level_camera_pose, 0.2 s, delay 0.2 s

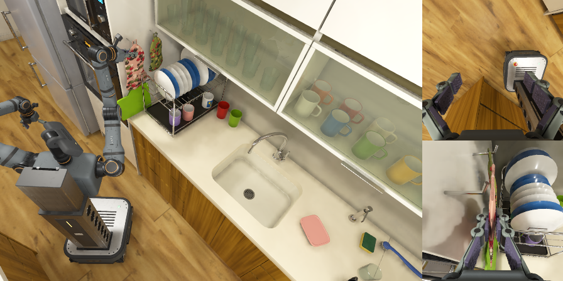R -301 819 1161, 52 40 75, 79 12 -61, 9. L -912 1342 987, 0 100 0, 100 0 2, 106. Camera 2213, 12 79 60, 99 -15 0
R425705540552540575579512439009 L272836497500600500600500502106

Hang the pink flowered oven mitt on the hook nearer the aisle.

R423706542554540574579507439000
